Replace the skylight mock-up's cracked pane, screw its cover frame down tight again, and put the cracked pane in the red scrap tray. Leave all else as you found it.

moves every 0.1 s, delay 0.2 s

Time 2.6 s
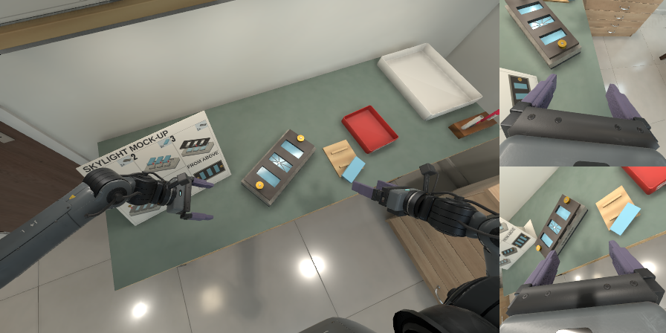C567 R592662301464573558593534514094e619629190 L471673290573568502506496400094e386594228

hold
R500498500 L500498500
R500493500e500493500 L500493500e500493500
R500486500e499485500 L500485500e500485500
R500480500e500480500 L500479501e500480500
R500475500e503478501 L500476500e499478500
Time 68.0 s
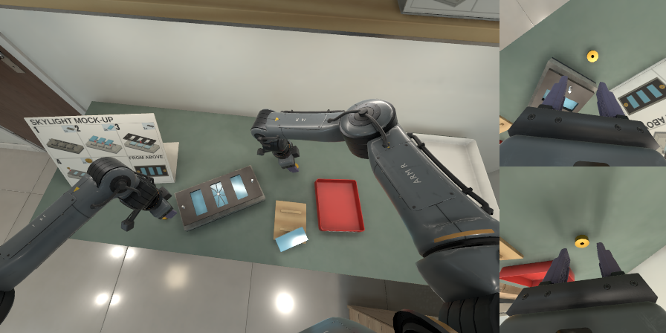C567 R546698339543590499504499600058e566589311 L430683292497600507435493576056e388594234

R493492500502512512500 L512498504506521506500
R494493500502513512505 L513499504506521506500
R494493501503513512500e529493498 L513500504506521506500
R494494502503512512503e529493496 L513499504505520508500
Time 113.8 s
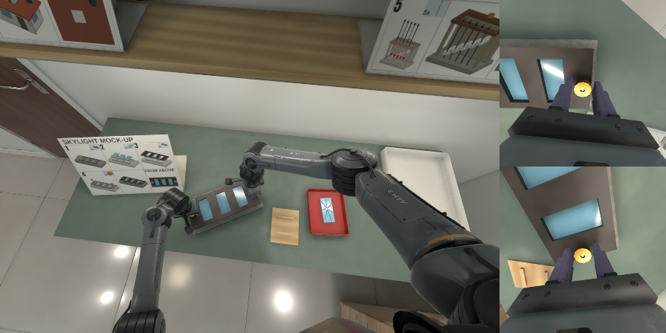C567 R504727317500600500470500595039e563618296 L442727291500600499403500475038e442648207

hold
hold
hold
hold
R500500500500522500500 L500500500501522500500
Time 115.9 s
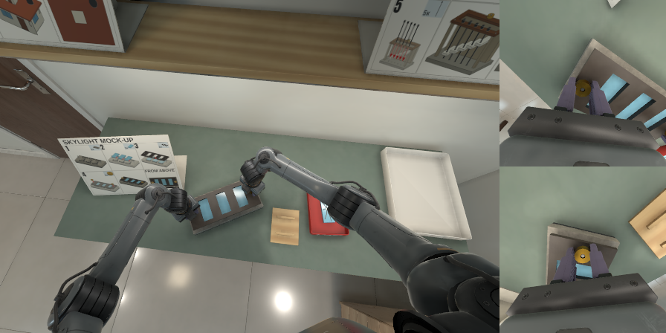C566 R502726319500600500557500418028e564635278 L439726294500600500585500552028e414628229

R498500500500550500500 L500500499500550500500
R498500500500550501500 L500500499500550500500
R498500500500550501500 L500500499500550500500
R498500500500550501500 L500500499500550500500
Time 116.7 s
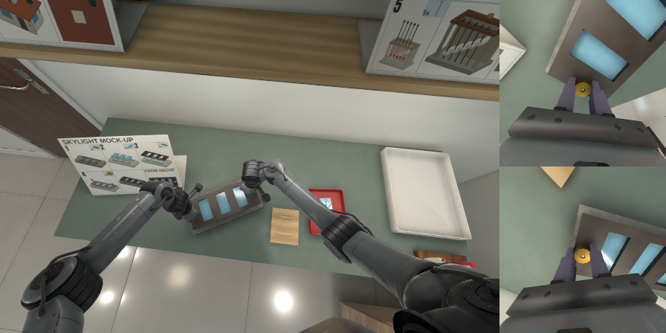C566 R502726319501600500419500441028e560645260 L439726294500600500554500416028e409617238

R499500501501547500511 L499500499500547501511
R499500501500532500500 L499500499500532501500e500488510
R499500501500514501500 L499500499500515501500
L499500500500503500500e500494505
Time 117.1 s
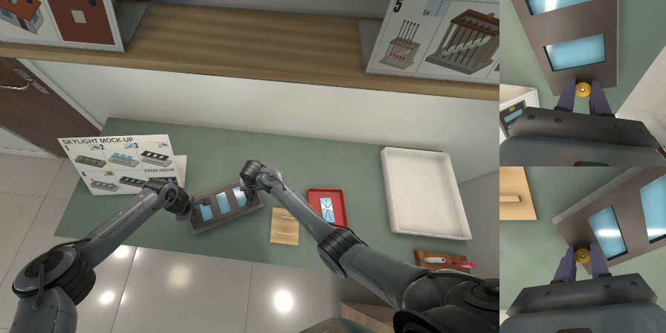C566 R502726319500600500400500503028e558647253 L440726294500600500491500400028e409612242

R499500501500495500500 L499500500500494500500e500496504
R500500501500476500500 L501499502500476500500
R500500500500458500500 L501499501500458500500
R501500499500450500500 L500500500500451500500
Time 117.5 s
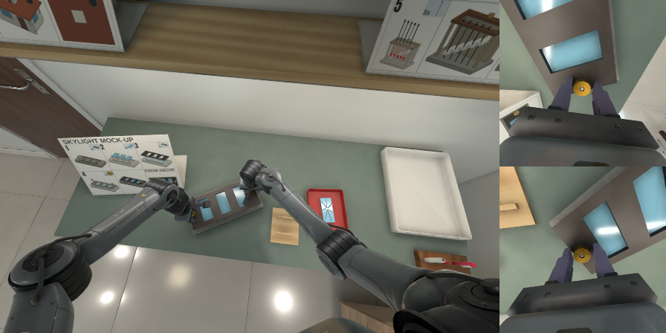C567 R504727317500600500400500491039e560648252 L441727291500600500504500400039e411612240

R499499500500449501500 L499500500500450500500e501516486
R500500500500450500500 L500500500500450500500
R500500500500450500500 L501501499500450500500
R500500500499451500500 L500500501500450500500
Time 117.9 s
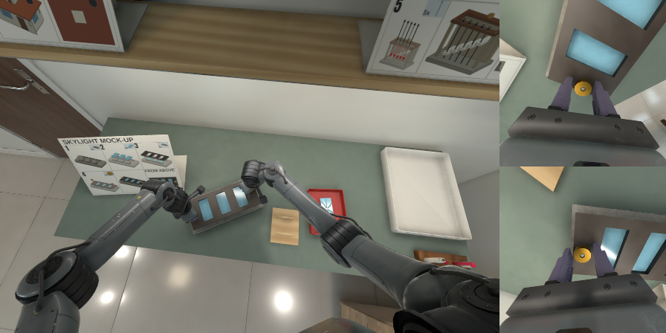C566 R502726319500600501435501424039e561644262 L439726293500600500572500431039e409617238

R500500501499451500500 L499500500500450500500
R499500500500450500500 L500500500500450500500
R500500500500450500500 L500500500500450500500
R500500500500451500500 L501500500500451500500
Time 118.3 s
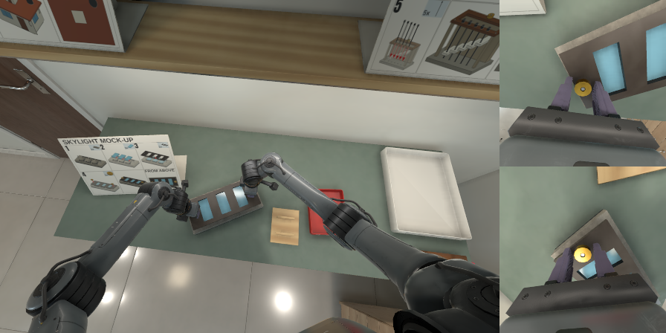C566 R502726319500600501508501400039e563639272 L439726294500600500600500502039e411623233

R500499500500451500500 L501500500500450500500
R500500500499451500500 L500500500500450500500
R500500500499450500500 L500500500499450500500
R500500500500450500500 L500500500499450500500e511514490
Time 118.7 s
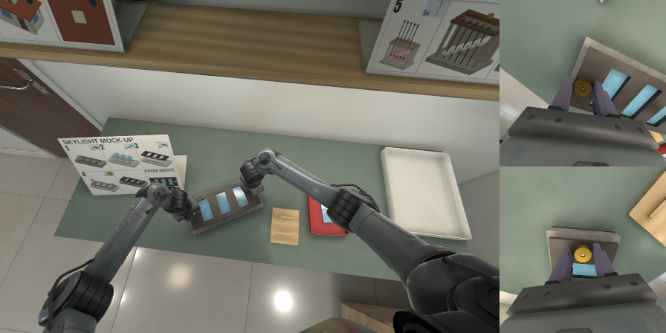C566 R502726319500600500575500434039e564634281 L439726293500600500570499571039e413628229

R500500500500451500500 L500501500500451500500
R500500499500450500500 L500501499500451501500
R500499500500450500500 L500500501500450501500
R500499501500450500500 L501500501500450500500
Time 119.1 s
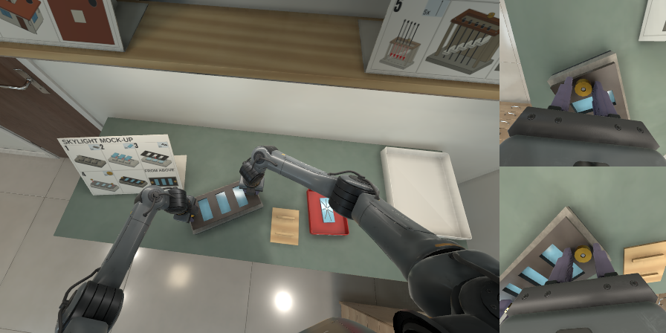C567 R504727316500600500600500506039e566630285 L441727291500600500500500600039e421635222

R500500500500450500500 L500500500500450500500
R500500500500451500500 L500500500500450500500
R500500500500451500500 L500500500500450500500
R500500500499450500500 L500500500500451500500
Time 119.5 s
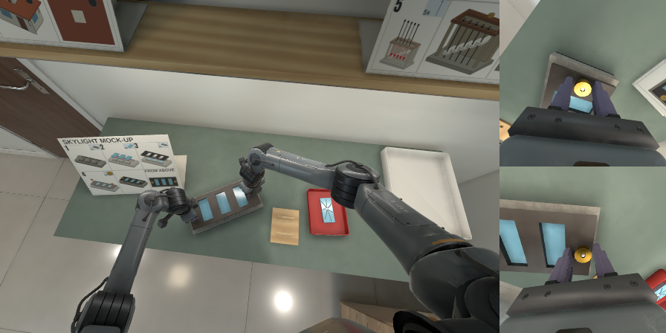C567 R504727317500600501567500574039e565624290 L442727291500600500430500571039e427640217

R499500500499450500500 L500500500500450501500
R499500500500450500500 L500500500500450501500
R500500500500453500479 L500501500500454500479
R501500500500470500500e499495503 L500500500500471500500
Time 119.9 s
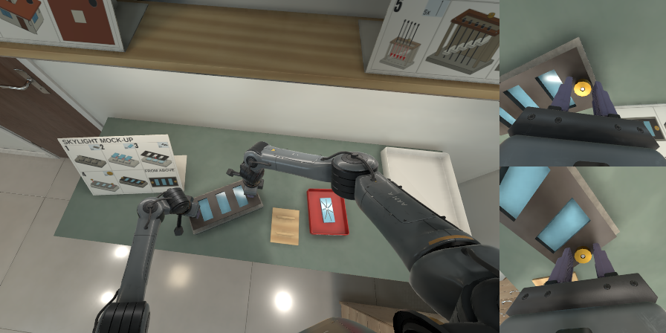C567 R504727317500600500496500600039e563619295 L441727291500600500400500501039e435645211

R500499500500488500500 L500500500500488501500
hold
hold
hold
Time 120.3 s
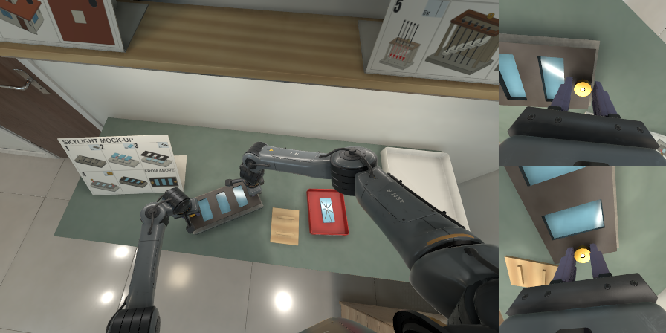C566 R502726319500600500469500595028e560616298 L439726294500600499403500474029e436645212

hold
hold
R500500500500522500500 L500499500501522500500
R500500500500543500500 L500499500501543500500
R500500500500550501500 L500500500500550500500
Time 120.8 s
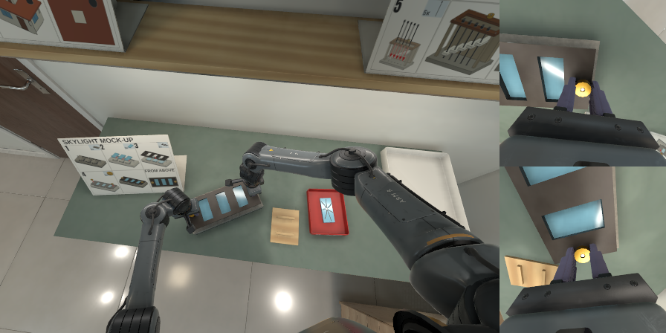C566 R502726319500600500482500598028e561617297 L439726294500600500401500488028e434644213

R500500500500550501500 L500500500500551500500
R500500500500550500500 L500500500500550500500
R499500500500550500500 L500499500499550500500
R499500500500550500500 L500499500500550500500
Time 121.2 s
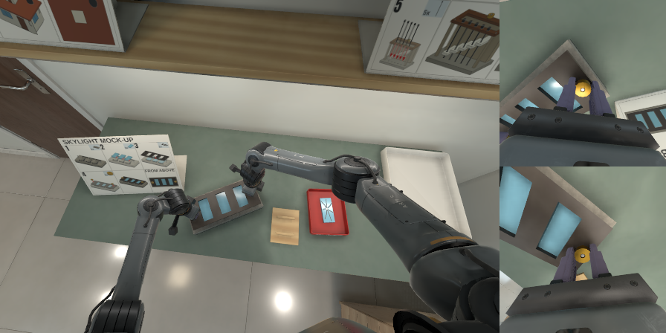C566 R502726319500600500556500583028e563622293 L439726294500600500420500560028e425640218

R499500500500550500500 L500500500500550500500
R499500500500550500500 L501500500500550500500
R499500500500550500500 L501500500500550500500
R499500500500550500500e502514485 L501500500500550500500
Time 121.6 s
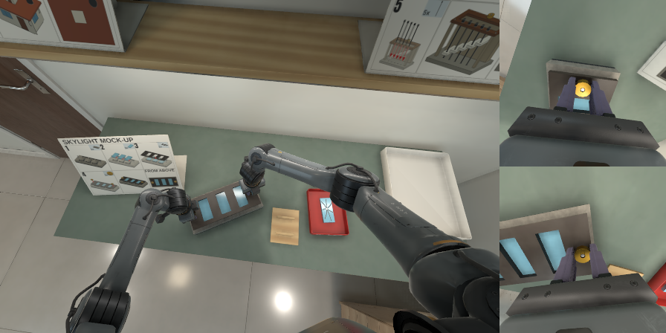C566 R502726319500600500598500520028e564627289 L439726294500600500486500599028e419634224

R499500500500550500500 L501500500500550500500
R499500500500550500500 L501500499500550500500
R499500500500550501500 L500500499500550500500
R499500500500550501500 L500500499500550500500
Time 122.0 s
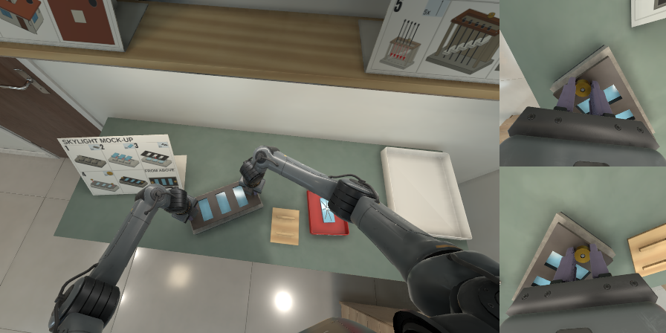C567 R504727317500600500584500446028e566634280 L441727291500600500559500581028e417630226

R499500500500550500500 L500500499500550500500
R499500500500550500500 L500500499500550500500
R499500500500550500500 L500500499500550500500
R499500500500550500500 L500500499500550500500
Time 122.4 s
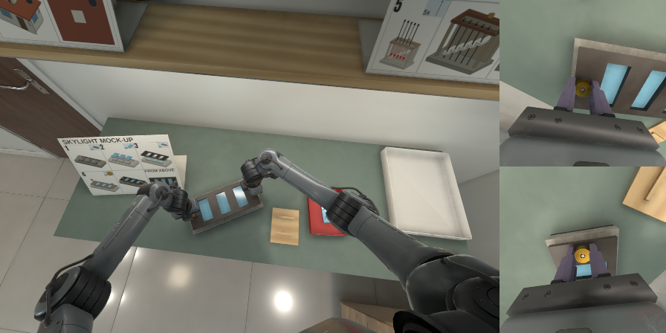C567 R504727317500600500522500402027e566639273 L441727291500600500599500516028e414624231

R499500500500550500500e494512475 L500500499500550500500
R499500500500549500500 L500500499500550500500e498491507
R499500500500549500500 L500500499500550500500
R499500500500550500500 L500500499500550500500
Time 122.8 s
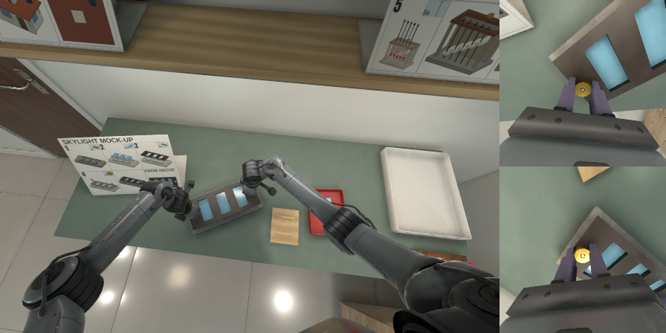C567 R504727316500600500447500415027e564645262 L442728291500600500582500442028e412620235

R499500501500550500500 L500500499500550500500
R499500501500550500500 L500500499500550500500
R499500501500547500512 L499500499500547500510
R499500501500531500500 L499500499500531500500
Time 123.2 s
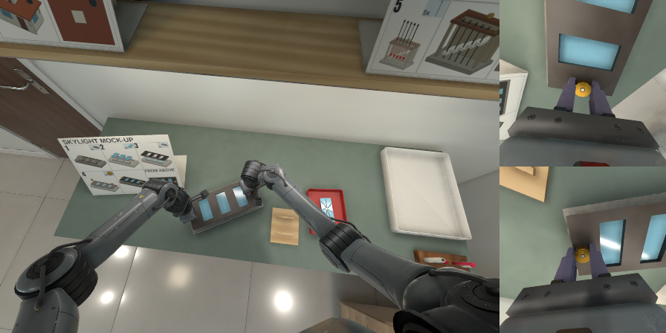C566 R502726319500600500403500477027e559646255 L439726294500600500517500402028e409613242

R499500501500514500500 L499500499500514501500
R500500501500503500500 Le501495505
R499500500500494500500 L499499500500495500500
R499500499500476500500 L501499502500476500500
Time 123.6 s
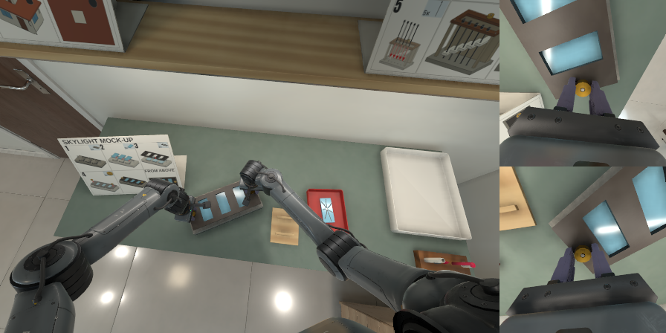C566 R502726319500600500400500507039e558647253 L439726293500600500487500401039e409610244

R500500500500458500500 L501500500500458500500
R501501500500451500500 L502500500500451500500
R500500500500450500500 L500500500500449500500
R500500500500450500500e505491523 L499500501500450500500
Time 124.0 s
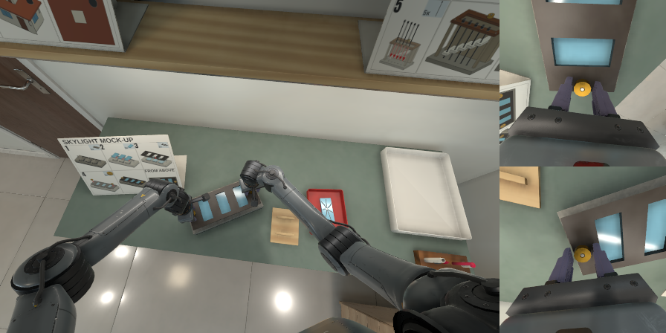C566 R502726319500600501411500454039e560646257 L440726293500600500540500408038e409613242

R500500500499450500500 L500500500500450500500e502515487
R500500500499451500500 L500500500500450500500
R500500500500451500500 L500501500500450501500
R500500500500450500500 L500500501500450501500
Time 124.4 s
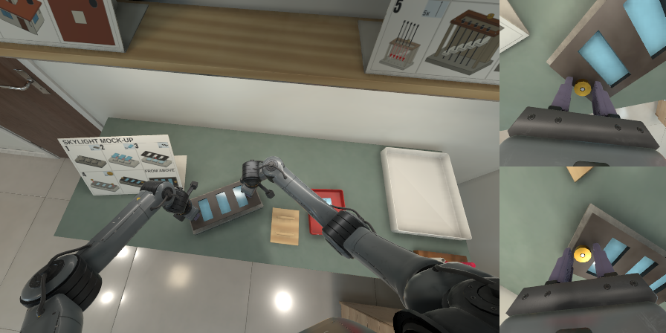C566 R502726319500600500469500405039e562642267 L439726293501600500593499463038e410619236

R500500500500450500500 L501500501500450500500
R500499500500451500500 L500500500500450500500
R500500500499451500500 L500500499500450500500
R500500500499450500500 L500500500500450500500
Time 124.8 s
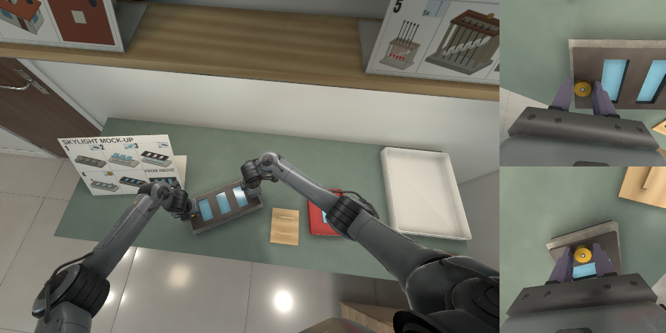C566 R502726319500600501544501410039e564636277 L439726294500600500592500539038e412624232

R499499500500450500500 L500500500500451500500
R500500500500451500500 L500500500500451500500
R500500500500451500500 L500500500500450501500
R500500501500450500500 L500500500500450501500
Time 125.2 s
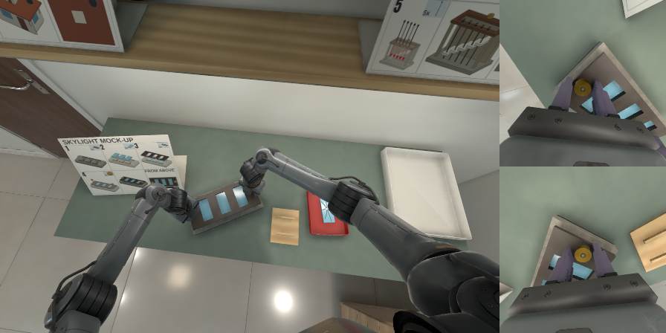C566 R502726319500600500594500467039e564631284 L439726294501600500539500592038e415629228

R500500500500450500500 L501501500500450500500
R500500500500450500500 L500501500500450500500
R500499500500450500500 L500500500500450500500e515514486
R500499500500451500500 L500500500500450500500
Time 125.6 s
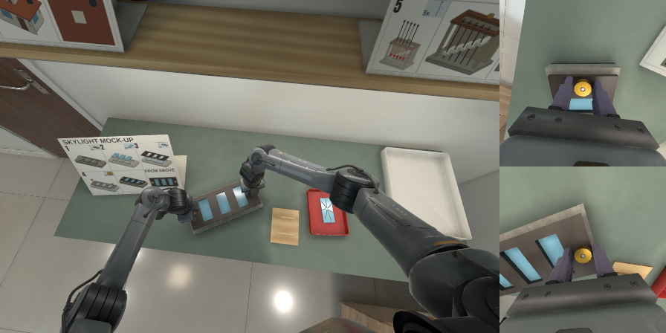C566 R502726319500600500590500543039e563625290 L439726294500600500462500593038e420635223

R500500499500450500500 L500501499500450500500
R500500500500450500500 L500500500500451501500
R500500501500450500500 L500500501500451501500
R500500500499450500500e496491507 L500500501500450500500
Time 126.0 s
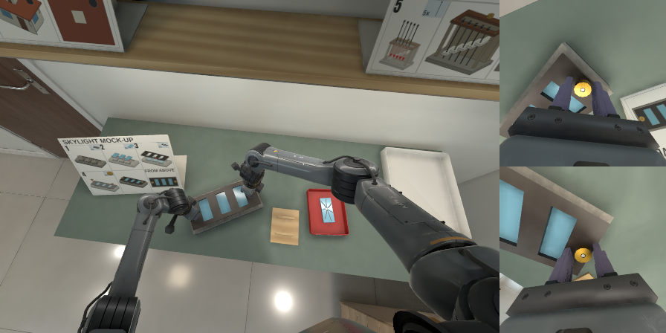C566 R502726319500600501535499594039e562620295 L439726293500600500408500540038e427640217

R499500499499454500479 L500500500500454500480
R500500500500471500500 L500500499500471500500
R500499501500488500500 L500500500501488501500
hold
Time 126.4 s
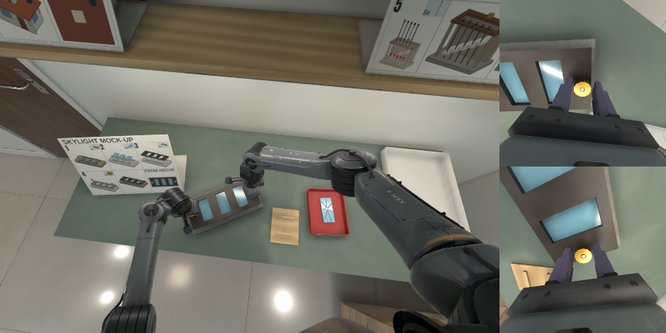C567 R504727316500600500471500596039e562617296 L442728291501600499403501476038e437646210

L500500500500500500500
hold
hold
hold
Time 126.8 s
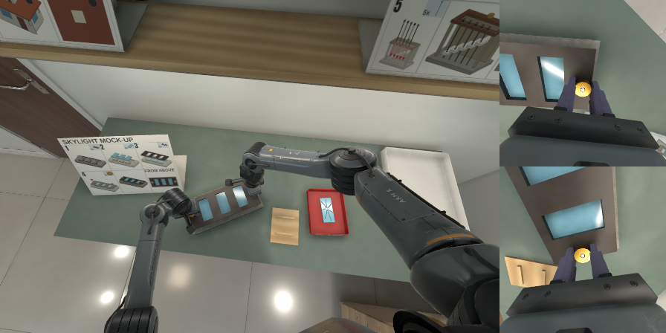C567 R504727317500600500469500595029e562617296 L442728291500600500404500474028e437646210

hold
R500500500500521500500 L500500500500522500500
R499500500500543500500 L500500500500544500500
R499500500500550500500 L500500500500550500500
R499500500500550500500 L500500500500550500500
R499500500500550500500 L500500500500550500500
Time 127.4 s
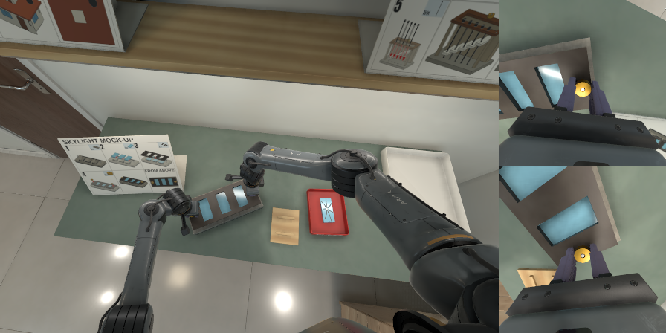C567 R504727317500600500511500599029e564621293 L442728291500600500401500516028e431643213

R499500500500550500500 L500500500500551500500
R499500500500550500500 L500500500500551500500
R499500500500550500500 L500500500500550500500
R499500500500550500500 L500500500500550500500
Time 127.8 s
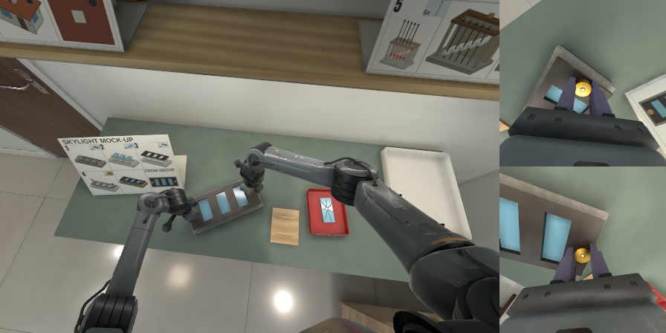C567 R504727317500600500577500564029e565626289 L441728291500600500441500581028e424638219

R499500500500550500500 L500500500500550500500
R499500500500550500500e501514484 L500500500500550500500
R499500500500550500500 L500500500500550500500
R499500500500550500500 L500500500500549500500
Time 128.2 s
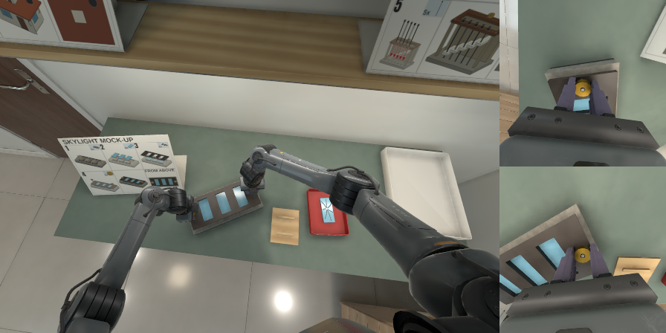C567 R504727317500600500600500491029e566631283 L441728291500600500515500599028e418632224

R499500500500550500500 L500500500500549500500
R499500500500550500500 L500500499500550500500
R499500500500550500500 L500500499501550500500
R499500500500550500500 L500500499501550500500
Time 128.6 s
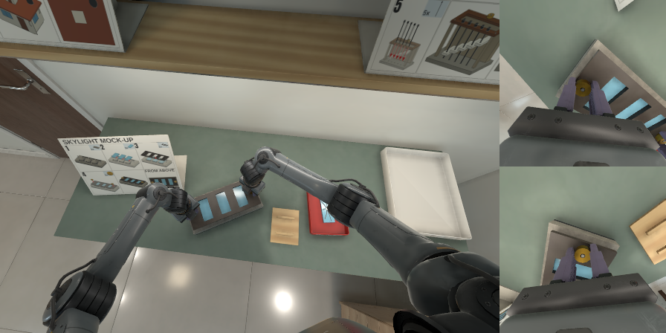C566 R502726319500600500564500424029e564635279 L439726294500600500580500560028e413625232

R499500500500550500500 L500500499500550500500
R499500500500550500500 L500500499500550500500
R499500500500550500500 L500500499500550501500
R499500500500550500500 L500500499500550501500
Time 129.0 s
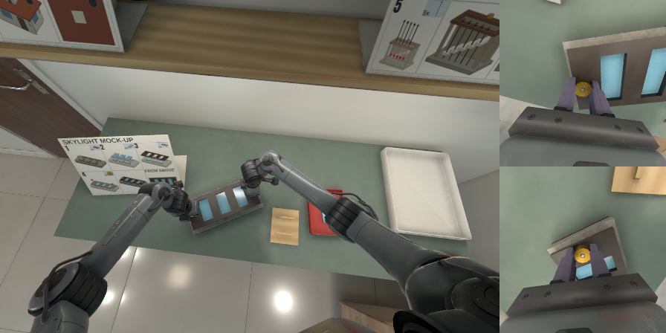C566 R502726319500600500492500400029e563640270 L439726294501600500599500487028e410620236

R499500500500549501500 L500500499500550500500
R499500500500549501500 L500500499500550500500
R499500500500550500500 L500500499500550501500
R499500500500550500500 L500500499500550501500
